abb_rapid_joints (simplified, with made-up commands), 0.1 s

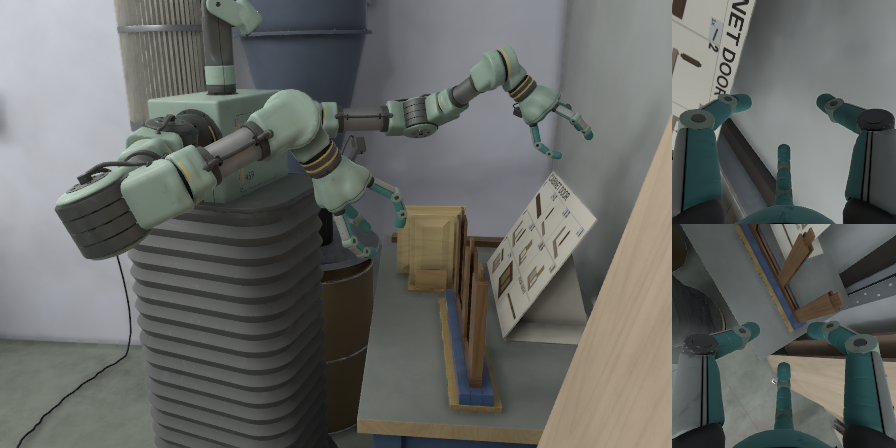R joints 78 67 -59 128 -113 87 -106, 455 -223 309, 38 45 -81, 77 -63 2, 62, tips 0 -39 146, 33 19 146, -33 19 147. L joints 85 36 -55 77 75 -105 -49, 738 334 387, 71 19 -68, 17 89 42, 82, tips 0 49 147, 42 -25 147, -42 -25 147. Torso joints 364. Base. Camera 732 -1037 600, -38 88 -31, 92 39 -2
T_ROB_R: MoveAbsJ [78.4,67.3,-59.1,127.9,-113.5,86.7,-105.6], v10, fine, tool0;
T_ROB_R: g_MoveTo 61.5;
T_ROB_R: Set_thumb [0.0,-39.4,146.2];
T_ROB_R: Set_index [33.3,19.2,146.5];
T_ROB_R: Set_middle [-33.3,19.1,146.8];
T_ROB_L: MoveAbsJ [84.8,35.9,-54.7,77.4,75.0,-104.8,-49.3], v10, fine, tool0;
T_ROB_L: g_MoveTo 82.4;
T_ROB_L: Set_thumb [0.0,49.4,146.6];
T_ROB_L: Set_index [42.4,-24.9,146.7];
T_ROB_L: Set_middle [-42.5,-24.5,146.7];
Set_torso [363.5];
Set_base [0.0,0.0,0.0];

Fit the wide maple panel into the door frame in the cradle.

T_ROB_R: MoveAbsJ [78.3,67.6,-59.0,128.2,-113.4,86.6,-105.5], v500, fine, tool0;
T_ROB_R: g_MoveTo 62.1;
T_ROB_R: Set_thumb [0.0,-39.9,145.8];
T_ROB_R: Set_index [33.6,19.5,146.5];
T_ROB_R: Set_middle [-34.3,19.5,146.5];
T_ROB_L: MoveAbsJ [84.8,36.0,-54.7,77.8,75.1,-105.2,-48.9], v600, fine, tool0;
T_ROB_L: g_MoveTo 82.6;
T_ROB_L: Set_thumb [0.0,49.4,147.0];
T_ROB_L: Set_index [41.9,-24.8,146.9];
T_ROB_L: Set_middle [-42.2,-24.6,146.8];
Set_base [12.5,30.1,6.1];
